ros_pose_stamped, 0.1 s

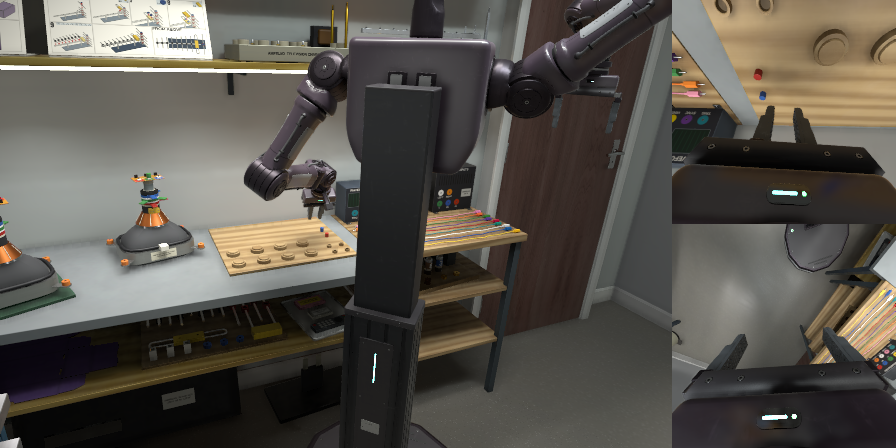R 286 -362 506, 0 0 -100, 19 98 0, 110. L 408 417 99, 38 32 -87, -63 78 1, 27. Base. Camera -1006 -219 661, 87 34 -36, 38 -93 3
right_pose: {position: {x: 0.2863, y: -0.3618, z: 0.5056}, orientation: {x: 0.097, y: 0.995, z: 0.000, w: 0.002}}
right_gripper: {position: 0.1100}
left_pose: {position: {x: 0.4077, y: 0.4172, z: 0.0987}, orientation: {x: -0.322, y: 0.911, z: 0.090, w: 0.242}}
left_gripper: {position: 0.0267}
base: {forward: 0.0000, left: 0.0000, turn_left: 0.000}

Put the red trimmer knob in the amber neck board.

right_pose: {position: {x: 0.2864, y: -0.3621, z: 0.5051}, orientation: {x: 0.097, y: 0.995, z: 0.000, w: 0.002}}
left_pose: {position: {x: 0.4284, y: 0.3896, z: 0.0781}, orientation: {x: -0.292, y: 0.922, z: 0.077, w: 0.244}}
base: {forward: 0.0001, left: -0.0001, turn_left: 0.000}
